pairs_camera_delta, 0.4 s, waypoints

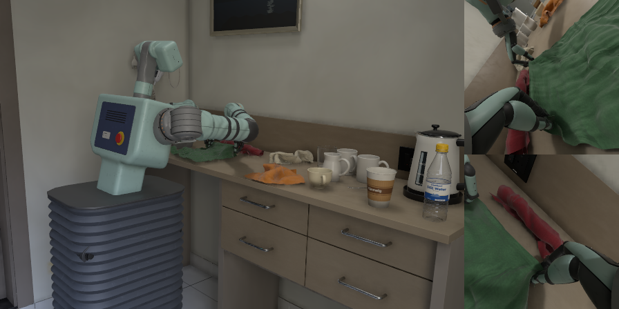R 20 -20 2062, -24 96 14, 64 5 76, 0, tips 12 34 106, 17 41 105, 5 40 107. L -119 -47 2191, 5 94 34, -91 -10 41, 0, tips 13 -33 106, 17 -43 106, 5 -39 106. Base. Camera 1259, 2 -98 -20

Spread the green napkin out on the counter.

R: position x=+4 y=+0 z=+5 rotation rx=+0.2 ry=+0.1 rz=-0.1 thumb thumb_x=+2 thumb_y=+22 thumb_z=-8 index index_x=-1 index_y=-13 index_z=-6 middle middle_x=-2 middle_y=-8 middle_z=-5 | L: position x=+4 y=+0 z=+4 rotation rx=+0.4 ry=-0.1 rz=-0.2 grip=+1 thumb thumb_x=+2 thumb_y=-23 thumb_z=-9 index index_x=-1 index_y=+14 index_z=-6 middle middle_x=-1 middle_y=+7 middle_z=-4 | base forward=+0 left=+0 turn_left=+0.0
